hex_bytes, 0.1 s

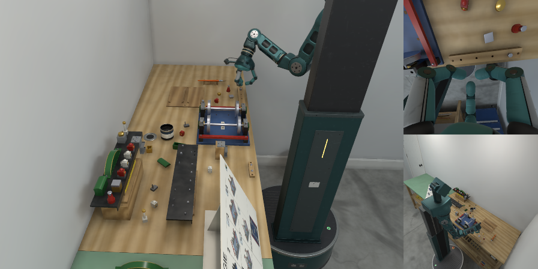R 219 744 1492, 0 100 0, 63 0 77, 19, tips 0 -18 137, 15 9 136, -16 9 137. Base. Camera 854, 1 58 82, 100 -1 0

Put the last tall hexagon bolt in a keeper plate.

89B8E08558087FD7C6DEC800800800800800800800800800800800800
